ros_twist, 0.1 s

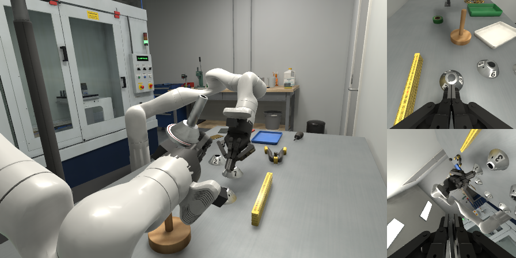R 631 74 198, -30 95 -1, -58 -19 -79, 9. L 594 264 84, 10 -70 -70, -99 -14 0, 0. Camera 922 -301 365, -62 75 -25, 78 62 -5

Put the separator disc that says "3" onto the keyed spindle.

right_twist: {linear: {x: 0.000, y: 0.000, z: 0.000}, angular: {x: 0.00, y: 0.00, z: 0.00}}
right_gripper: {position: 0.000}
left_twist: {linear: {x: 0.005, y: -0.022, z: -0.012}, angular: {x: 0.00, y: 0.00, z: 0.00}}
left_gripper: {position: 0.000}
